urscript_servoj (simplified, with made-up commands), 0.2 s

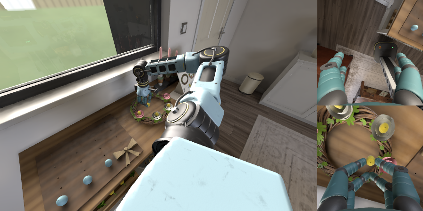R joints 43 104 -56 110 -84 75 94, 349 -490 114, 0 1 -100, -7 100 1, 15, tips 18 -14 131, 19 17 131, -19 4 131, -19 -7 131. L joints 119 81 -92 126 -70 108 -42, 345 306 282, 0 0 -100, 0 -100 0, 112, tips 19 66 131, 19 -66 131, -19 -66 131, -19 66 131. Torso joints 699. Base. Head -67 45. Camera 84 -75 582, 27 -65 -71, -92 -39 0
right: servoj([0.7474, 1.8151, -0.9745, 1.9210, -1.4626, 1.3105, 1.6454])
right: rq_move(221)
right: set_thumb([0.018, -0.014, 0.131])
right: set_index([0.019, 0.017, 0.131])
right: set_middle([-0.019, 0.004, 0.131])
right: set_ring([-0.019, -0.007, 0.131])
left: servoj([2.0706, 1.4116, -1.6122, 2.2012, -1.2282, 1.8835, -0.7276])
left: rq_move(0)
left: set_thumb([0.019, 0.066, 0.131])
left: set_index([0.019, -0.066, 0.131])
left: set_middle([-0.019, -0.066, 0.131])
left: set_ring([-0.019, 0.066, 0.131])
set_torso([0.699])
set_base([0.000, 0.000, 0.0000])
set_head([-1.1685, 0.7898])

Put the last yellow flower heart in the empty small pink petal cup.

right: servoj([0.7531, 1.8585, -1.0400, 1.7338, -1.3999, 1.2791, 1.4090])
right: rq_move(254)
right: set_thumb([0.018, -0.006, 0.128])
right: set_index([0.019, 0.004, 0.126])
right: set_middle([-0.019, -0.009, 0.124])
right: set_ring([-0.019, 0.004, 0.125])
left: servoj([2.0712, 1.4102, -1.6119, 2.2005, -1.2281, 1.8846, -0.7269])
